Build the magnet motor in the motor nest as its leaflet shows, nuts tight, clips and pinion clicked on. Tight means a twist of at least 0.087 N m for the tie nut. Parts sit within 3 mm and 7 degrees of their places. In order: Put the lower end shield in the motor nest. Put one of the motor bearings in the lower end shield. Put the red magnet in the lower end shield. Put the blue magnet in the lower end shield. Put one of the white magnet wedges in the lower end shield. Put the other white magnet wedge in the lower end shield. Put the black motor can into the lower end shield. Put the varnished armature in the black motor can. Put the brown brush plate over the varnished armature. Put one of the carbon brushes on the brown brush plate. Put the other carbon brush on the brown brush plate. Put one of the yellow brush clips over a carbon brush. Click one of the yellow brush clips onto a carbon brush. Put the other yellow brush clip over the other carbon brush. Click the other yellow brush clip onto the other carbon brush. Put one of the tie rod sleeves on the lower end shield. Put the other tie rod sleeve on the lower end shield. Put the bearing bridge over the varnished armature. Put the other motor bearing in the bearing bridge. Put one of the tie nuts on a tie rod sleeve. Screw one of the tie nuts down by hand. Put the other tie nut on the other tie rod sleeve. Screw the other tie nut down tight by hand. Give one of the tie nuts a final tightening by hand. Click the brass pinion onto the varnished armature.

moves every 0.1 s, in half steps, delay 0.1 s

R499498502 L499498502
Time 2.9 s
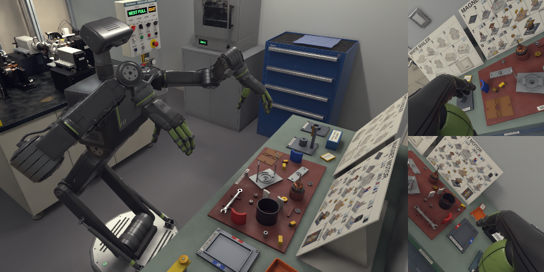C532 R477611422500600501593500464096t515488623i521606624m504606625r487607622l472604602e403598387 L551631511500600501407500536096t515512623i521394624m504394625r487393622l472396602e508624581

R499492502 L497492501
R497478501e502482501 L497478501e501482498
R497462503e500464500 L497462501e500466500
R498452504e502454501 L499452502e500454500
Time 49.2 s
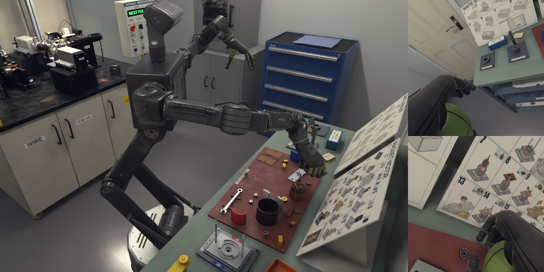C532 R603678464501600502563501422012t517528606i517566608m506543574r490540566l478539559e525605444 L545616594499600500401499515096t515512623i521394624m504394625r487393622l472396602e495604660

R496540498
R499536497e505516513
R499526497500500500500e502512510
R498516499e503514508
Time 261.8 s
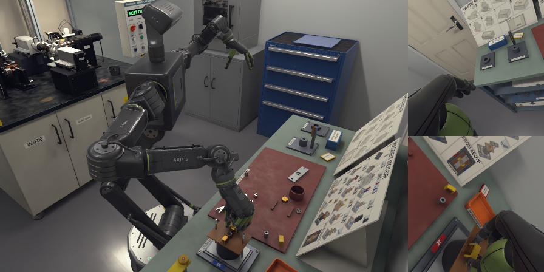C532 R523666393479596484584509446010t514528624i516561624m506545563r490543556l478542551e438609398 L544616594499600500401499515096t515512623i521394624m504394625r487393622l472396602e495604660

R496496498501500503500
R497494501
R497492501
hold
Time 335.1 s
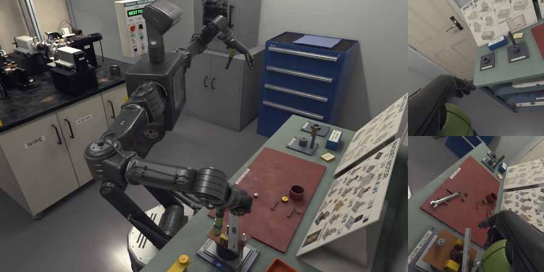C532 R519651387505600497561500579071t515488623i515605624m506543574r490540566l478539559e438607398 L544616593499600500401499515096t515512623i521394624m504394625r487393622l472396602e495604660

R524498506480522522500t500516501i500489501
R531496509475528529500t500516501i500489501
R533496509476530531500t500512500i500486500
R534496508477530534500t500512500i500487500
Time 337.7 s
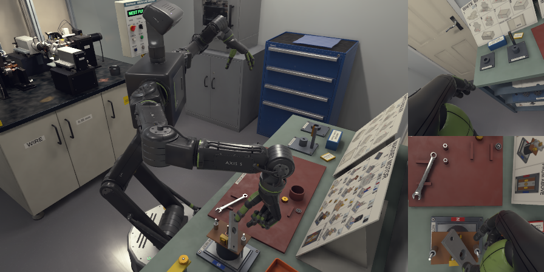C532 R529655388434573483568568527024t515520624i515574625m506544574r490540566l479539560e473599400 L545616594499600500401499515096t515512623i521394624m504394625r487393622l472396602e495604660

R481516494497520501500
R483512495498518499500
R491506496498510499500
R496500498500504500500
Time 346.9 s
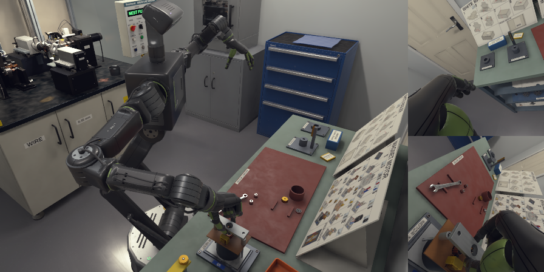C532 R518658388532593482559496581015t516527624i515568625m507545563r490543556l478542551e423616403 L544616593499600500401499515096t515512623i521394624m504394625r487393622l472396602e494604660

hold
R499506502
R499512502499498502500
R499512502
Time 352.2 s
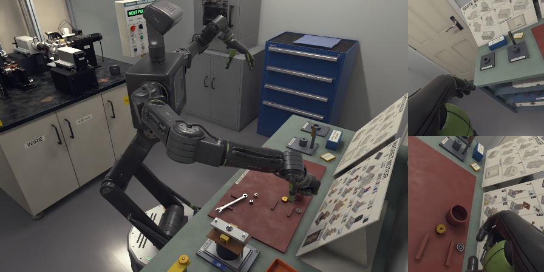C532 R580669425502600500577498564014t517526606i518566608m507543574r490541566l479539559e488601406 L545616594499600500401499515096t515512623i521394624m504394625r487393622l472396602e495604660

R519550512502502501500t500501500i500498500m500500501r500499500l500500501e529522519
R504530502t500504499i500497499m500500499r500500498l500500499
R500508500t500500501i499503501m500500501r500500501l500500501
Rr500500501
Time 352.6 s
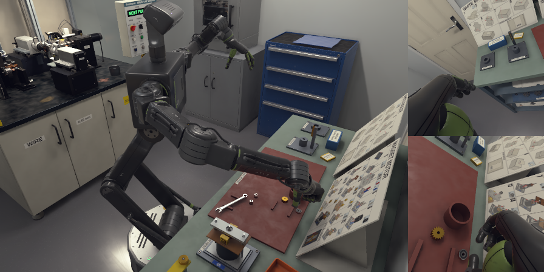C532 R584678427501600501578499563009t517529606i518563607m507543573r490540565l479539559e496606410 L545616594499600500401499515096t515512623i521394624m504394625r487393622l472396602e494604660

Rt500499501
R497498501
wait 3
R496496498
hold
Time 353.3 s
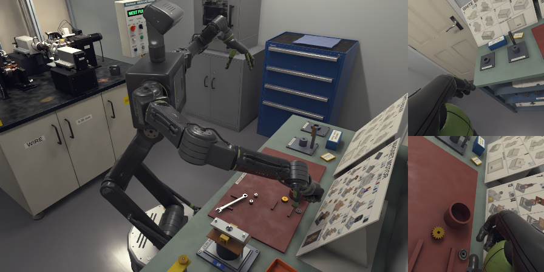C532 R584678427501600501578498563011t517528607i517566608m507543574r490540566l479539560e496606410 L545616594499600500401499515096t515512623i521394624m504394625r487393622l472396602e494604660

hold
hold
R496516498
R496534498
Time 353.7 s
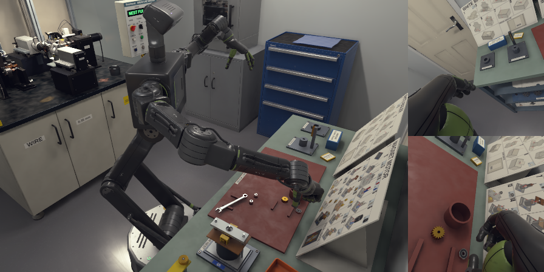C532 R584678427501600501578498563011t517528607i517566608m507543574r490540566l479539560e496606410 L545616594499600500401499515096t515512623i521394624m504394625r487393622l472396602e494604660

R496540500
R497536501
R497528501
R497516501
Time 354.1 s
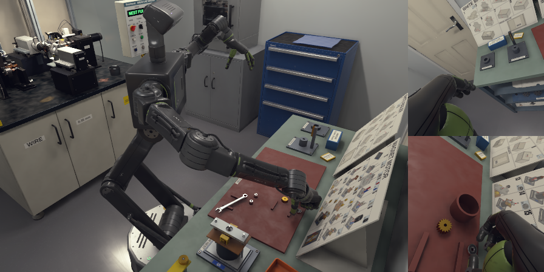C532 R584686427501600501578499563011t517528607i517566608m507543574r490540566l479539560e497611411 L545616594499600500401499515096t515512623i521394624m504394625r487393622l472396602e494604660

R500506500
hold
R498498499
hold
Rt500505500i500495500
hold
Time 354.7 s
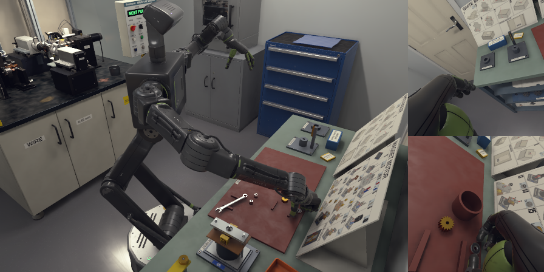C532 R584688426501600501578499563011t517528607i517566608m507543574r490540566l479539560e497612411 L545616594499600500401499515096t515512623i521394624m504394625r487393622l472396602e494604660

Ri501495500
Ri501495500
Rt500498499i500499499
Rt500501498i500497498m500500498r500500498l500500498
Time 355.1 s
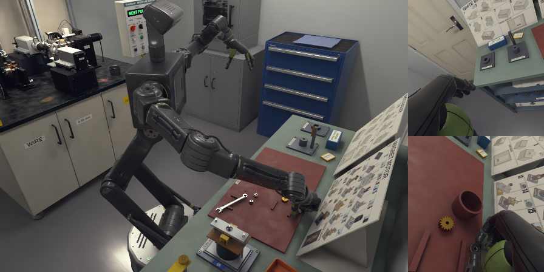C532 R584688427501600501578498563005t517532607i518561608m507543574r490540566l479539560e497612411 L545616594499600500401499515096t515512623i521394624m504394625r487393622l472396602e494604660

Rt501503498i501497498m500500497r500500497l501500497
R497492501m500500497
R497486501t501504498i501495498m500500497r500500497l501501497
R498480499t500504498m500500497r500500497
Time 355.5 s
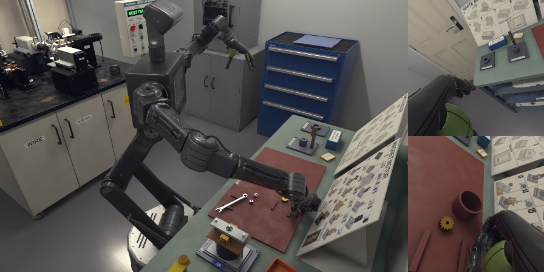C532 R584688427501600501578499563005t518532606i519561608m507543572r490540564l479539557e497612411 L545616594499600500401499515096t515512623i521394624m504394625r487393622l472396602e494604660

R498478499i500494498m500500497l501501498
R499484502m500500497r500500497l500500498
hold
Rm500500497r500501497l500500498
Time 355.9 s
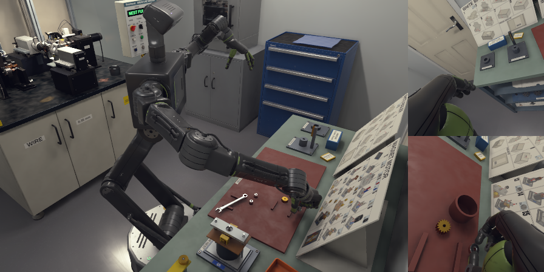C532 R584684426501600501578498563005t518532607i518560608m507543568r490540560l479540554e497610411 L544616594499600500401499515096t515512623i521394624m504394625r487393622l472396602e494604660

hold
hold
Rm500501498r500501498l500501499
R494484498501502498500e495484496
R489458495501504498500
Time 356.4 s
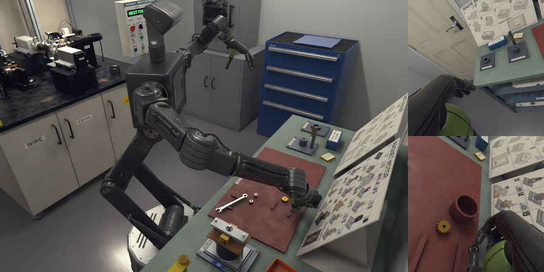C532 R584684427501600501578498563005t518532607i518560608m507544564r490542557l479540552e497610411 L545616594499600500401499515096t515512623i521394624m504394625r487393622l472396602e494604660

R472436484500510500500t499504498i501494497m500501499r499501499l500501499
R450430470500518500500
R429438457500524500500
R417450450500530500500
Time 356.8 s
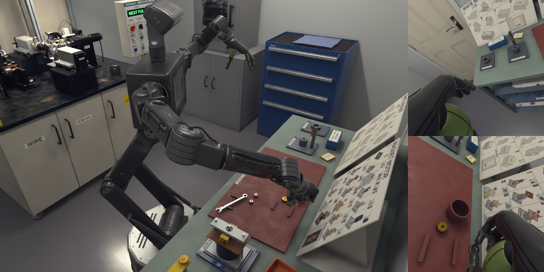C532 R576671422502600501584498555006t518532607i518560608m507545563r490542556l478542551e488602406 L545616594499600500401499515096t515512623i521394624m504394625r487393622l472396602e495604660

R412460450502532501500
R412462450502532501500
R413462449499532502500
R411460448499532502500
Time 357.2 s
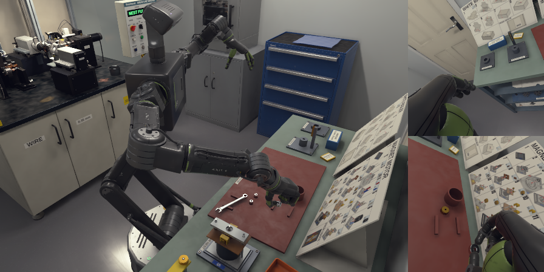C532 R558663411503600502594497534006t517532607i518560608m507545563r490542556l478542551e465600398 L544616594499600500401499515096t515512623i521394624m504394625r487393622l472396602e495604660

R411462448501532503500
R411462448501532503500
R411462448499532502500
R411462448499532502500
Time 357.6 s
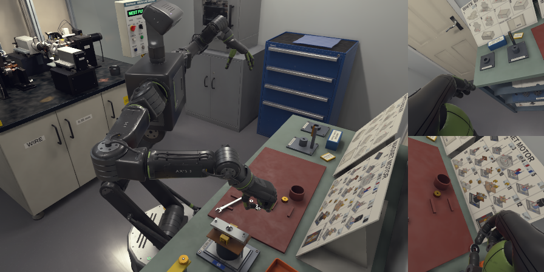C532 R539655400503600502599497511006t517532607i518560608m507545563r490542556l478542551e442608398 L544616594499600500401499515096t515512623i521394624m504394625r487393622l472396602e495604660

R413474449499530502500
R419494451499530502500
R436516460499524502500
R465534479t500503498i501495497
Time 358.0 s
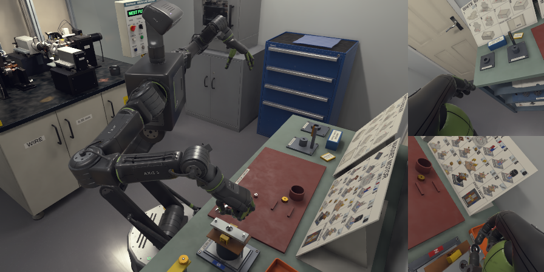C532 R521652389503600501599497488006t517532607i518560608m507545563r490542556l478542551e425617403 L544616594499600500401499515096t515512623i521394624m504394625r487393622l472396602e495604660

R488534493499504502500m500500501
Rt500501499i501496498m500499502r500500502l501499502
Rm500499503r500499503
Rm500499503l501499503
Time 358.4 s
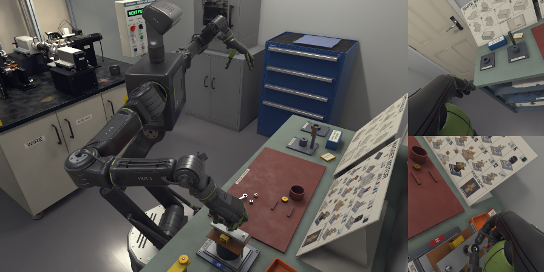C532 R518658387502600501599498484006t517532607i518560608m507544564r490542557l478541552e421619405 L544616594499600500401499515096t515512623i521394624m504394625r487393622l472396602e495604660

Rm500500503r500500502
hold
hold
R502500501
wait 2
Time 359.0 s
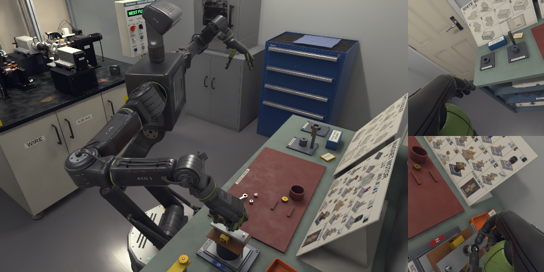C532 R518658387502600501599498485006t518531607i518560608m507544568r490542560l479540554e421619404 L544616594499600500401499515096t515512623i521394624m504394625r487393622l472396602e495604660

R501498503
hold
hold
R502502501
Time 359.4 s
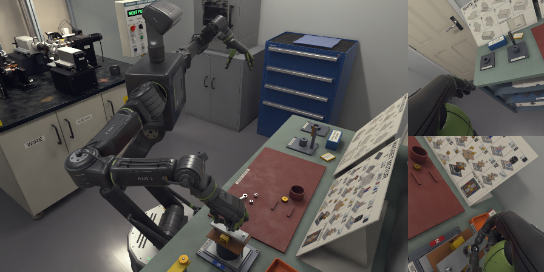C532 R519658387502600501599498485006t518531607i518560608m507544568r490542560l479540554e421619404 L544616594499600500401499515096t515512623i521394624m504394625r487393622l472396602e495604660

R502506501
R502508501
R500506500
R500504500
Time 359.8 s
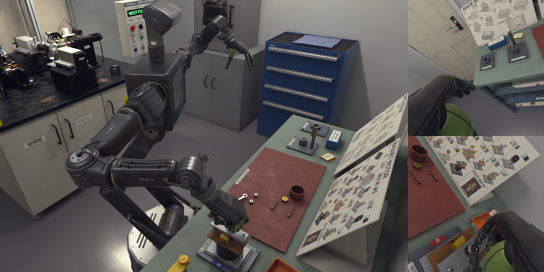C532 R519659387502600501599498485006t518531607i518560608m507544568r490542560l479540554e421619404 L544616594499600500401499515096t515512623i521394624m504394625r487393622l472396602e495604660

R499500502
hold
hold
R499506502
R499512502
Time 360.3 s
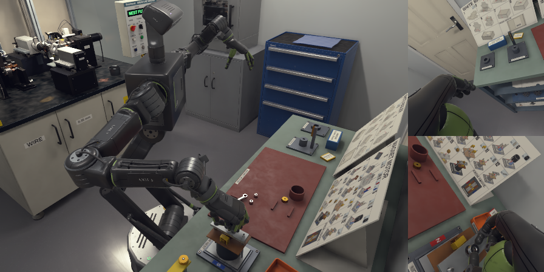C532 R519660387502600501599498485006t518531607i518560608m507544568r490542560l479540554e421619404 L544616594499600500401499515096t515512623i521394624m504394625r487393622l472396602e495604660

R499514502
R501512503
hold
hold
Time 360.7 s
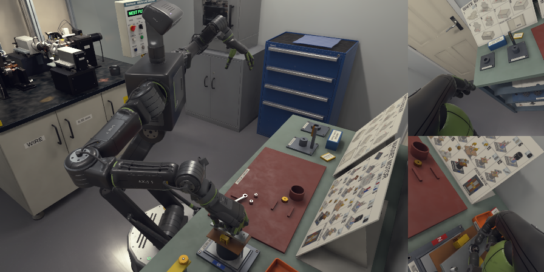C532 R519663388502600501599498484006t518531607i518560608m507544568r490542560l479540554e421619404 L544616594499600500401499515096t515512623i521394624m504394625r487393622l472396602e495604660

R500498500
hold
Ri500497499
Rt500501500i500499500
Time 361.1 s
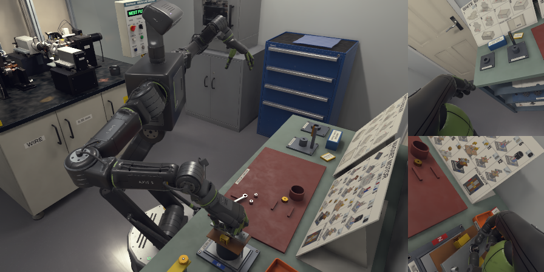C532 R519663388502600501599498484006t518531607i518560608m507544568r490542560l479540554e421619404 L544616594499600500401499515096t515512623i521394624m504394625r487393622l472396602e495604660

Rt500499500i500501500
Rt500496500i500503500
Rt500496500i500504500
Rt500498500i500504500m500500503r500500502l500500502
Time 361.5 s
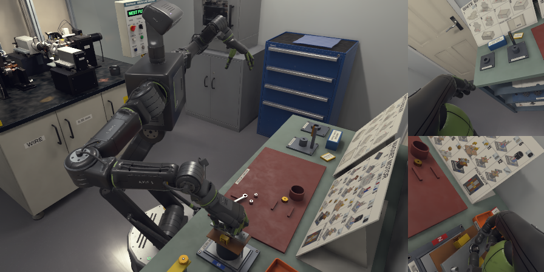C532 R519663388502600501599498484008t517530607i518561608m507544568r490542560l479540554e421619404 L544616594499600500401499515096t515512623i521394624m504394625r487393622l472396602e495604660

Rm500499504l500498503
Rm500499505
R499496502r500500502l501499503
R499486502m500500502r500500502
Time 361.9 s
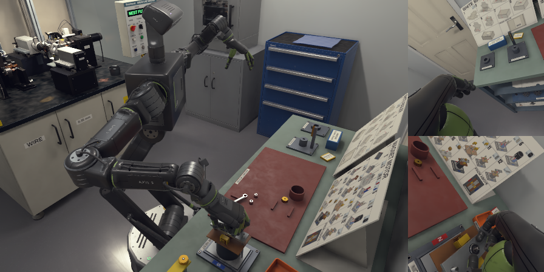C532 R519663388502600501599498485011t517528607i518565608m507543572r490542562l478539557e421619404 L544616594499600500401499515096t515512623i521394624m504394625r487393622l472396602e495604660

R499474502r500500502
R500466500t500501499m500500501r500500502l500500501e504506500
R500464500
R500474500i499500500r500499501
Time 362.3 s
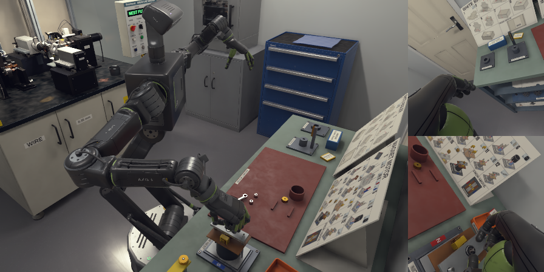C532 R519659388502600501599498485011t517528607i518565608m507543574r490542564l479539559e421619404 L544616594499600500401499515096t515512623i521394624m504394625r487393622l472396602e495604660

hold
Rr500499501
hold
R501494503500498500500t500502500i500499499
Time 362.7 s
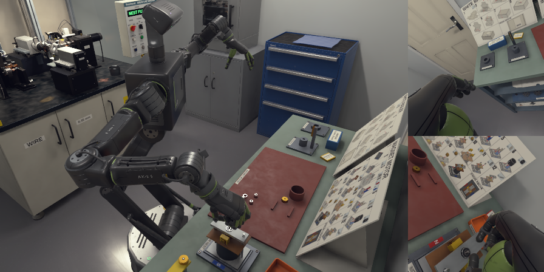C532 R519656388502600501599498485010t518529606i517565608m507543574r490541566l478539559e421619404 L544616594499600500401499515096t515512623i521394624m504394625r487393622l472396602e495604660

R506474511500494500500t500503499i501496498m500500499
R513458525500488500500t500502501i500497500m500501500
R528468553500474500500t501504499i501496499m500500499r500500499l500501499
R540492580500460500500t500500501i500500501m500500501r500499500l500501500
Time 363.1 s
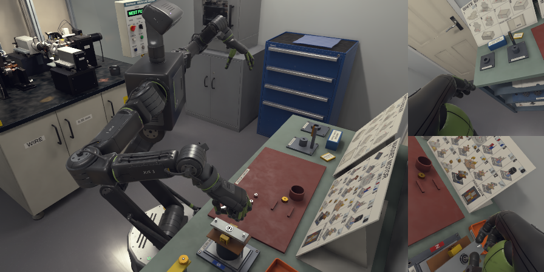C532 R521650391502600501600498492006t518531606i518562607m507543574r490541566l478539559e423618403 L544616594499600500401499515096t515512623i521394624m504394625r487393622l472396602e495604660

R547514591500454500500t500503499i501496499m499500500r500500499l501500500
R547526589502454501500t499499501i499501501m500500501r500500501
R547530589502454501500
R547530589501454498500
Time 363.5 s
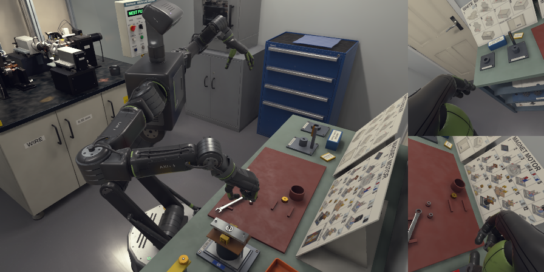C532 R531654410501600501597498525004t518533606i518561608m506543574r490540566l479539559e431612400 L544616594499600500401499515096t515512623i521394624m504394625r487393622l472396602e495604660

R547530591501454498500t500499500i500501500
R545530590500456500500
R545530588500456500500
R544534586501456498500
